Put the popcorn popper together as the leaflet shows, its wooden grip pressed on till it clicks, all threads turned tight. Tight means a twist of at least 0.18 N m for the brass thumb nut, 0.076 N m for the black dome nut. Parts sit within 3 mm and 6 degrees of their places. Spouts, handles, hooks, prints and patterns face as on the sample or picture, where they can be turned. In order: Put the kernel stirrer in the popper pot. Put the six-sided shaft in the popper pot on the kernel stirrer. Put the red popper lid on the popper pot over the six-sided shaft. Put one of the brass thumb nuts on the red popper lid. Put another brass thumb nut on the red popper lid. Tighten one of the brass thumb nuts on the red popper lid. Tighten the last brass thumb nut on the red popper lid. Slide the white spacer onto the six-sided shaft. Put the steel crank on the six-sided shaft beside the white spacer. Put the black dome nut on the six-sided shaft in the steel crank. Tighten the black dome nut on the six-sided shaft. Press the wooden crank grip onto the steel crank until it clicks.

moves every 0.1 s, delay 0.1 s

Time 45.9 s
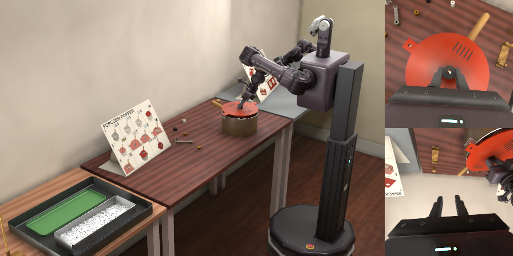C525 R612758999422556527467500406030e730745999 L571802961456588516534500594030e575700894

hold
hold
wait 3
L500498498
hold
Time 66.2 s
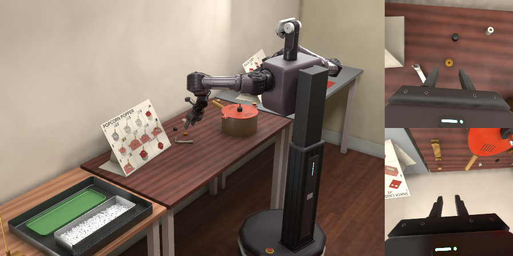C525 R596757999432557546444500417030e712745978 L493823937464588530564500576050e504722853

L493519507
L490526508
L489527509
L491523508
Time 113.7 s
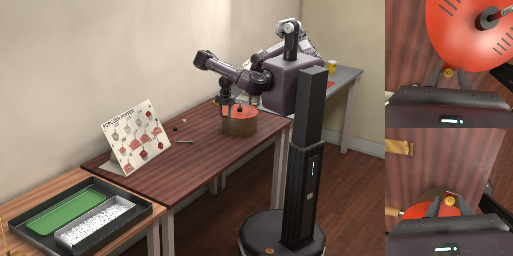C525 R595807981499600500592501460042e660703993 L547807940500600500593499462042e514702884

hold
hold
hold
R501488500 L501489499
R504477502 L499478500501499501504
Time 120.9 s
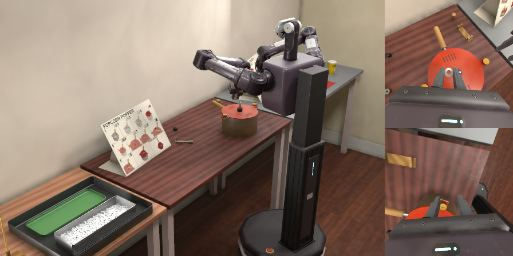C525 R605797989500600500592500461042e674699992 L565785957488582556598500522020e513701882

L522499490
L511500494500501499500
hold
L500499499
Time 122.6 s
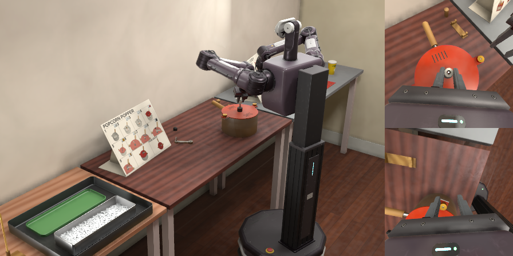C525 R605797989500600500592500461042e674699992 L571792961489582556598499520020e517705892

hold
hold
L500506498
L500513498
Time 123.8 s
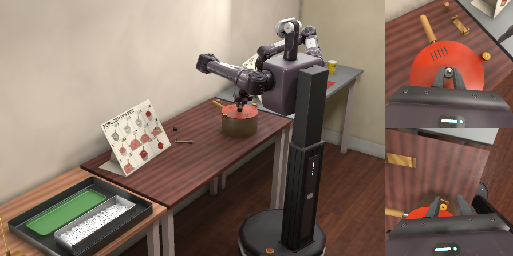C525 R605797989500600500592500461042e674699992 L571800961489582556598499520021e517710893

hold
hold
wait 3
L501490496e501490498
L500479492500499500508e501484495
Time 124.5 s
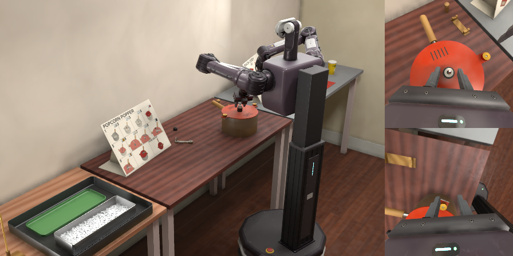C525 R605797989500600500592500461042e674699992 L571800961489582556598499520042e517709893

L496470488499497500500
L490467485498493498500
L482468483497488497500
L474474481496485497500
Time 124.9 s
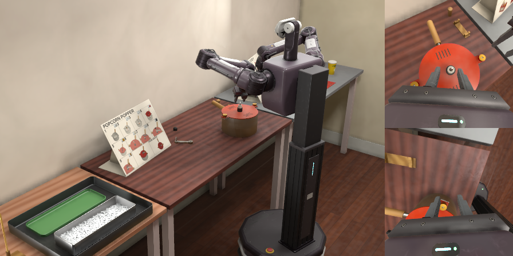C525 R605797989500600500592500461042e674699992 L569790958488582555597499523042e516701888

L470488481495484497500
L469503480496483497500
L468514479497482497500e492504484
L467522478497483498500e495499486
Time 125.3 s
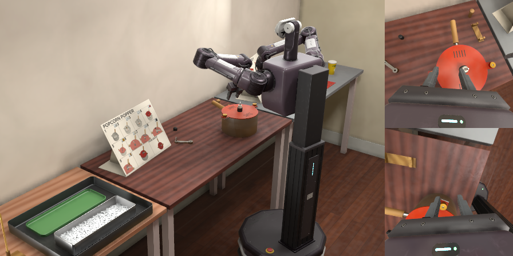C525 R605797989500600500592500461042e674699992 L556782949479587545588496548050e513698879

L467525478497483499500e495502488
L468525478497483499500e493510488
L468525478497483499500e492513488
L467525478498482499500
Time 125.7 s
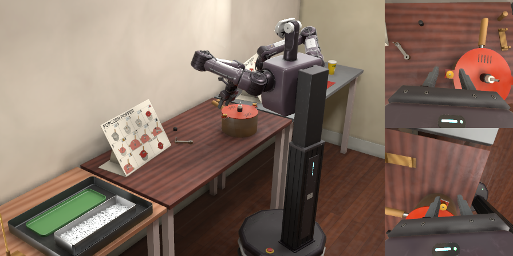C525 R605797989500600500592500461042e674699992 L543792941472589536574496567050e510700873

L467524478499482500500
L468524478499483501500
L468524478499483501500
L468525477499483501500
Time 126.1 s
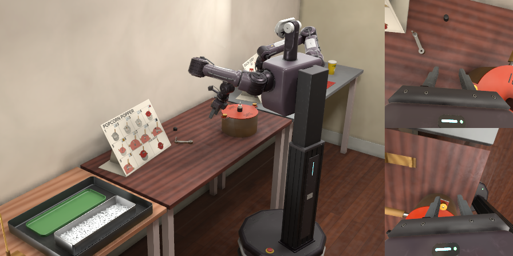C525 R605797989500600500592500461042e674699992 L527804930464590524551498586050e507707867

L468525478499483502500
L468524479500483502500
L471521480500484502500
L475518482500486503500
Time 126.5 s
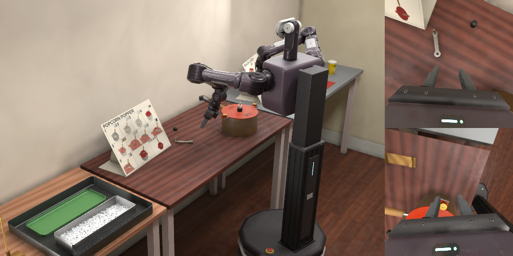C525 R605797989500600500592500461042e674699992 L512816921458590512527499596050e505714862

L481514486500490502500
L488509491500493501500
L494504496500496501500
hold
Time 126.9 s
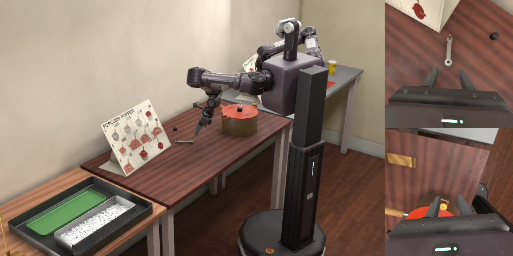C525 R605797989500600500592500461042e674699992 L503823915454589505510500599050e504717860

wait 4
L501499500
hold
hold
hold
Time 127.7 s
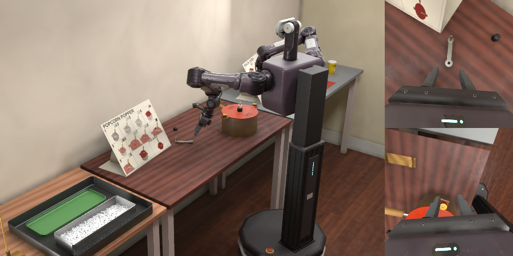C525 R605797989500600500592500461042e674699992 L502823915453588504509500600050e504718860

L496509500e499509501
L491519501e499518498
L488525501e498525494
L486527500e500522496
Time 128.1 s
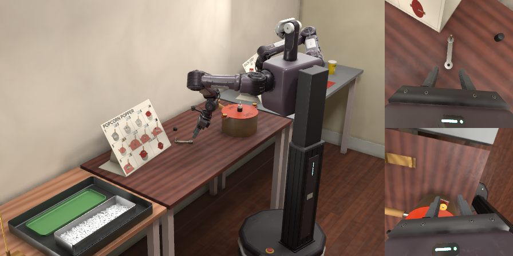C525 R605797989500600500592500461042e674699992 L500829916453588504509500600050e504721860

L488524499
L492516500501501501500
L497507500
hold
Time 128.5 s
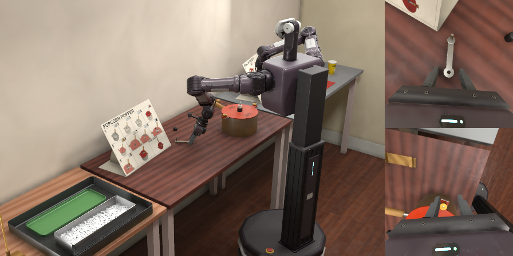C525 R605797989500600500592500461042e674699992 L495838916453588505510500600050e504728859

L501499500
L501499500500500500460
L501499500500500500460
L501499500500500500460
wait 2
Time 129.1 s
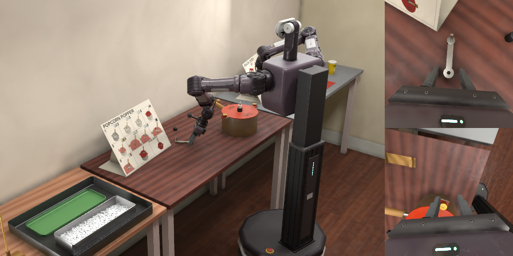C525 R605797989500600500592500461042e674699992 L495838916453588505510500600050e504729859

L501499499500500500460
L501500499500500500472
hold
hold
hold
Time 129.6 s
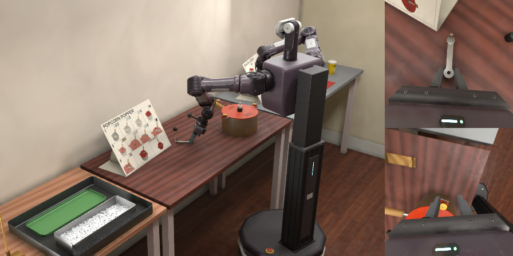C525 R605797989500600500592500461042e674699992 L495838916453588505510500600026e504729859

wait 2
L501489500
L503478501499502499500
L507472504498507498500
L512472507496512496500
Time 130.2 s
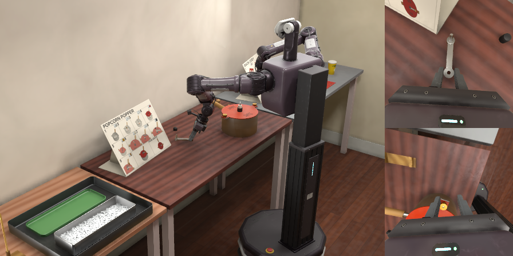C525 R605797989500600500592500461042e674699992 L495834916454589505511500599026e504727857

L516476510495515495500
L517482511495516495500
L518484512496517496500e501488505
L518484512496517496500e501488506
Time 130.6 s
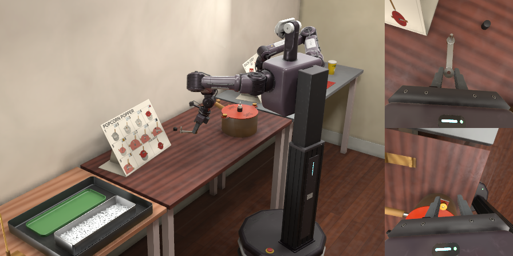C525 R605797989500600500592500461042e674699992 L502823921462592508535506593026e504722855

L518484511496517495500
L518485511496517495500
L518484512497517496500
L518484511498518496500
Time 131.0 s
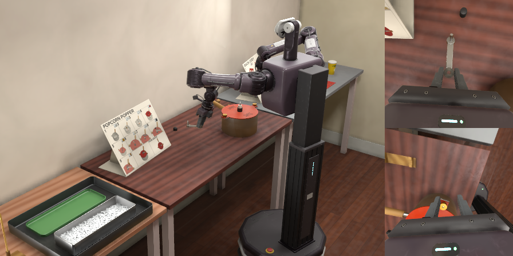C525 R605797989500600500592500461042e674699992 L510816926472595512559508580026e504717857

L518484511498518496500
L518484511499517496500
L518484511499518496500
L517484511499518496500
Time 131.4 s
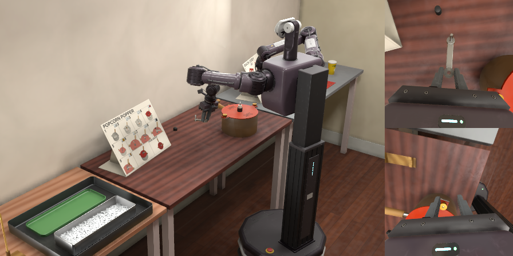C525 R605797989500600500592500461042e674699992 L518809932482597516579505561026e504714858

L518484511500518497500
L518484511500518497500
L518484511500518497500e502490506
L518483512501517497500
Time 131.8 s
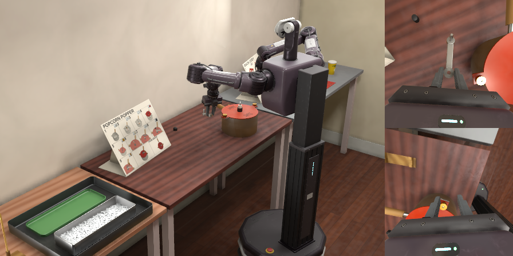C525 R605797989500600500592500461042e674699992 L525803937491598518593501536026e505712859

L518483511502517497500
L518484511502518497500
L518484511502518497500
L518484511503518497500
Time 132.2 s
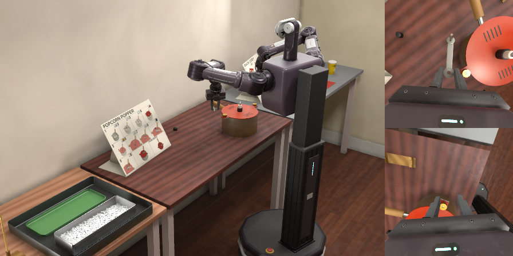C525 R605797989500600500592500461042e674699992 L533796942501598522599496510026e506708860

L517483511503518497500
L517483511503518498500
L518483511504517498500
L519484511505517498500
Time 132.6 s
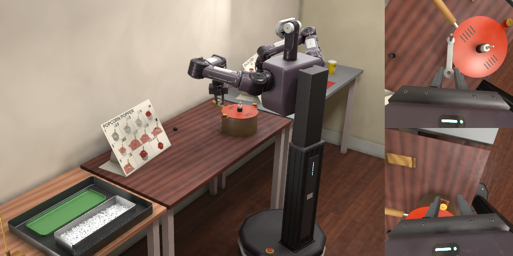C525 R605797989500600500592500461042e674699992 L541788947511596524598493482026e506706862

L518486511505518498500e502494506
L518488511505518498500
L518490511506517498500
L518493511506517498500
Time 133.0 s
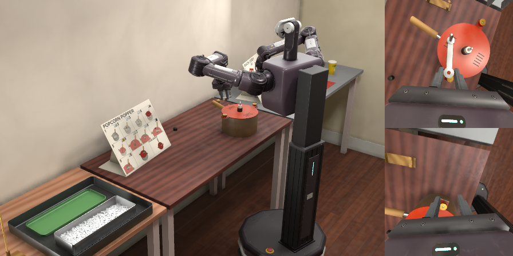C525 R605797989500600500592500461042e674699992 L549783953521594527589493455026e507704865

L518498511506517498500
L519501511507516498500
L518503511507515498500
L516505509507514499500
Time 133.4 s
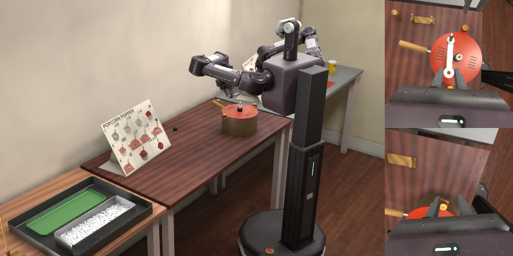C525 R605797989500600500592500461042e674699992 L557782958531590529575496434026e508705868

L512505507505510499500
L508504504504507499500
L504501501
hold
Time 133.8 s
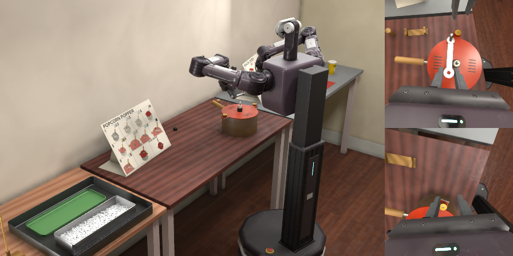C525 R605797989500600500592500461042e674699992 L561785961537588530564500423026e508707871

hold
hold
L512501499500501500500
L523503499
L526507499500501500500
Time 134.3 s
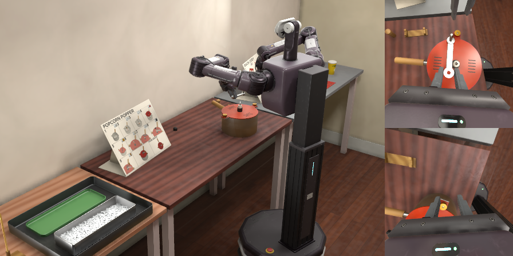C525 R605797989500600500592500461042e674699992 L563785961537588530564500423026e508707872

L522510500501501500500e504503514
L513512500e503503510
L504511498
L500510498
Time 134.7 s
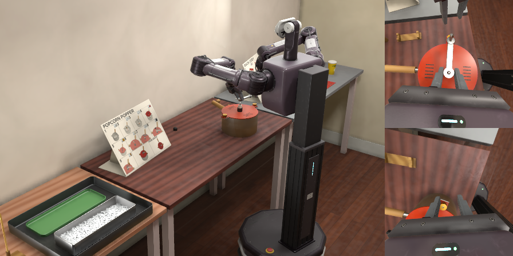C525 R605797989500600500592500461042e674699992 L572789961537588530563500422026e509708877

L500509498
L500505499
L500501499500500500500
hold
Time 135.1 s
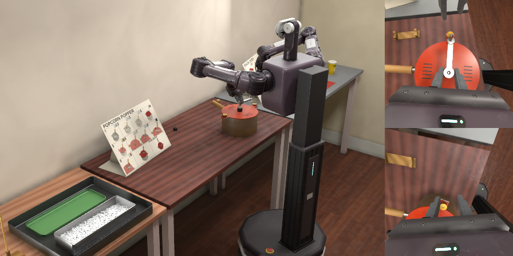C525 R605797989500600500592500461042e674699992 L572793961537588530563500422026e509710878

hold
hold
L500499499
hold
L499499499
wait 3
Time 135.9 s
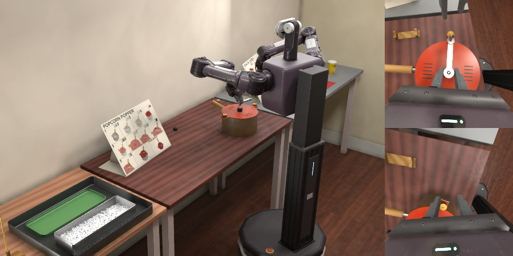C525 R605797989500600500592500461042e674699992 L572793961537588530563500422026e509710878

L501504499
L501508499
L500506499
hold
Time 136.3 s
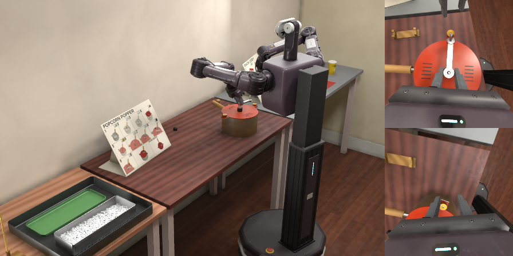C525 R605797989500600500592500461042e674699992 L572796961537588530563500422026e509711878

L500500498
hold
L501500499500500500520
hold
L500500499
hold
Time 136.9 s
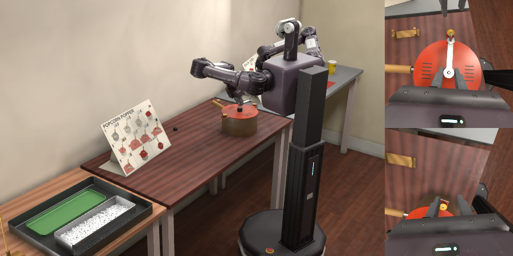C525 R605797989500600500592500461042e674699992 L572796961537588530563500422026e509711878

hold
hold
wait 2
L498489497
L494480496499499500504
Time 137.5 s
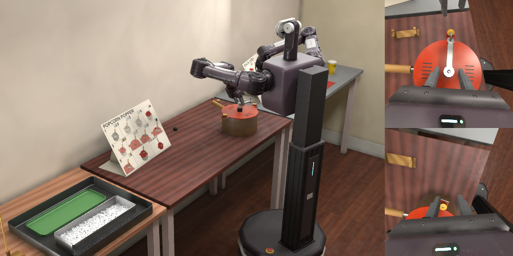C525 R605797989500600500592500461042e674699992 L571796961537588530563500422046e509711878

L485481495498494501500
L476489495497489501500
L470500496496485502500
L468509497495484502500
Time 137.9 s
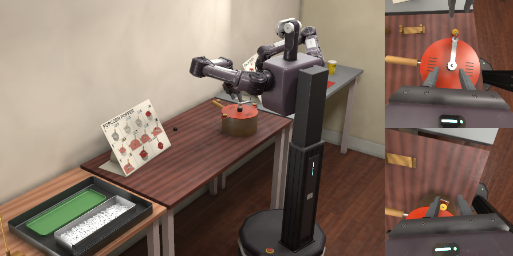C525 R605797989500600500592500461042e674699992 L565789960534589531570499428050e508708873

L468512498495483502500
L468513498495482502500
L469513498496483502500
L469513498497483502500e499502498
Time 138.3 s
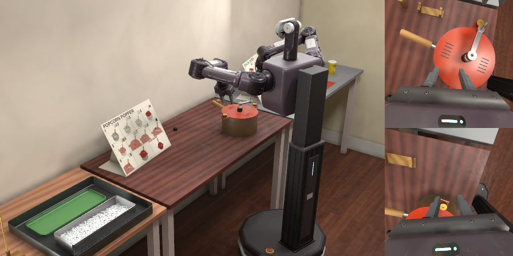C525 R605797989500600500592500461042e674699992 L551794959523592531586496449050e507710870

L469512497498482502500
L468511498498482503500
L468512498498483502500
L468512498499482502500
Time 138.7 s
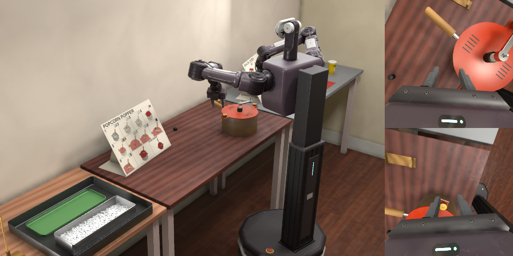C525 R605797989500600500592500461042e674699992 L536800958512594532596497474050e506711868

L469513497499482502500
L469512498500482502500
L468511498500482502500
L469512497500483502500
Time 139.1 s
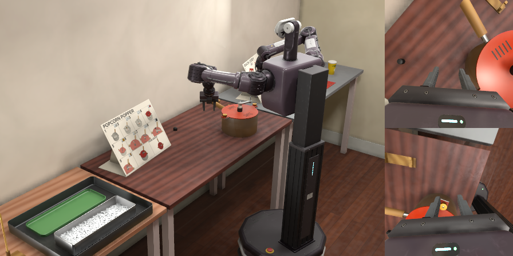C525 R605797989500600500592500461042e674699992 L522805958500595533600499501050e506714867

L469512498501483503500
L468512498502482503500
L468511498503482502500
L469511498503482502500e500507505
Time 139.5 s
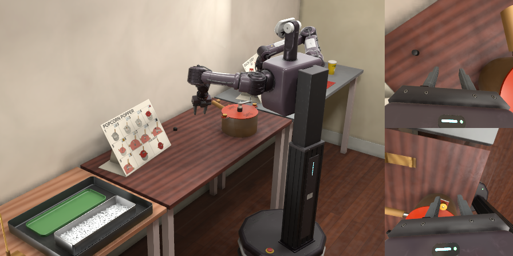C525 R605797989500600500592500461042e674699992 L507811957488594532596502528050e505718866

L469511498503483502500e501504504
L469511498503483502500e501508504
L469511497504483502500e500511503
Re496496499 L470511498505483502500e501510505
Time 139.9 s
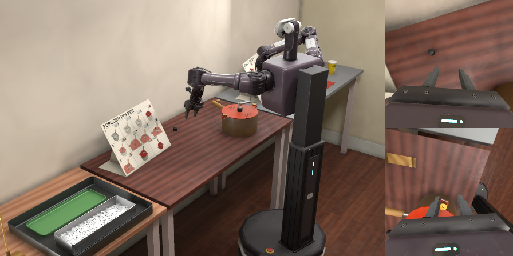C525 R605797989500600500592500461042e674699992 L495816957479592532587503550050e505721867

L472510498504484502500
L475508498504486502500
L481506498503490502500
L488504499502493502500
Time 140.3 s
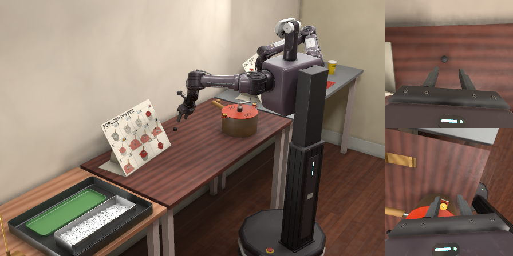C525 R605797989500600500592500461042e674698992 L480822956467589531569501572050e505724868

L495501499
L499499499501499500500
hold
hold
